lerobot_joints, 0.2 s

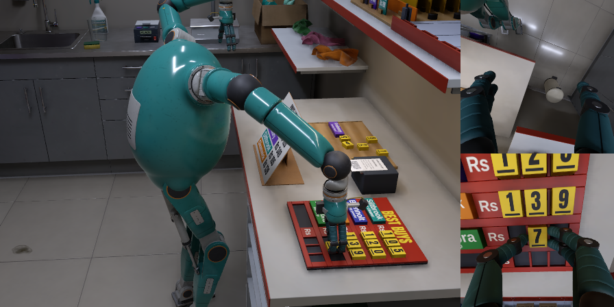R joints 86 118 -124 65 -44 59 -129, 184 -774 29, 7 0 -100, -26 -97 -2, 29, tips 0 -23 146, 12 24 147, -12 24 146. L joints 154 113 -112 127 -59 107 136, 268 365 272, -1 0 -100, -3 100 0, 126, tips 0 75 145, 12 -74 147, -12 -74 147. Torso joints 473. Base. Camera -396 -1658 822, 28 84 -46, 95 -32 -1
{"right_j1.pos": 85.7, "right_j2.pos": 117.6, "right_j3.pos": -124.3, "right_j4.pos": 65.3, "right_j5.pos": -44.0, "right_j6.pos": 58.7, "right_j7.pos": -128.8, "right_grip.pos": 23, "right_thumb_x.pos": 0.0, "right_thumb_y.pos": -22.8, "right_thumb_z.pos": 145.6, "right_index_x.pos": 11.5, "right_index_y.pos": 23.8, "right_index_z.pos": 146.6, "right_middle_x.pos": -11.5, "right_middle_y.pos": 23.7, "right_middle_z.pos": 146.3, "left_j1.pos": 153.9, "left_j2.pos": 113.1, "left_j3.pos": -111.6, "left_j4.pos": 126.9, "left_j5.pos": -59.4, "left_j6.pos": 107.3, "left_j7.pos": 136.3, "left_grip.pos": 100, "left_thumb_x.pos": 0.0, "left_thumb_y.pos": 75.1, "left_thumb_z.pos": 145.4, "left_index_x.pos": 11.5, "left_index_y.pos": -74.0, "left_index_z.pos": 146.5, "left_middle_x.pos": -11.5, "left_middle_y.pos": -74.1, "left_middle_z.pos": 146.5, "t1.pos": 472.7, "forward.pos": 0.0, "left.pos": 0.0, "turn_left.pos": 0.0}

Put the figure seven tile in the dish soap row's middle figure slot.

{"right_j1.pos": 85.7, "right_j2.pos": 119.0, "right_j3.pos": -121.4, "right_j4.pos": 65.8, "right_j5.pos": -46.5, "right_j6.pos": 60.9, "right_j7.pos": -127.4, "right_grip.pos": 27, "right_thumb_x.pos": 0.0, "right_thumb_y.pos": -25.4, "right_thumb_z.pos": 145.6, "right_index_x.pos": 11.5, "right_index_y.pos": 26.5, "right_index_z.pos": 146.6, "right_middle_x.pos": -11.5, "right_middle_y.pos": 26.5, "right_middle_z.pos": 146.4, "left_j1.pos": 154.0, "left_j2.pos": 113.2, "left_j3.pos": -111.5, "left_j4.pos": 126.9, "left_j5.pos": -59.4, "left_j6.pos": 107.4, "left_j7.pos": 136.2, "left_grip.pos": 100, "left_thumb_x.pos": 0.0, "left_thumb_y.pos": 75.1, "left_thumb_z.pos": 145.4, "left_index_x.pos": 11.5, "left_index_y.pos": -74.0, "left_index_z.pos": 146.5, "left_middle_x.pos": -11.5, "left_middle_y.pos": -74.1, "left_middle_z.pos": 146.5, "t1.pos": 472.7, "forward.pos": -0.2, "left.pos": -0.2, "turn_left.pos": 0.0}
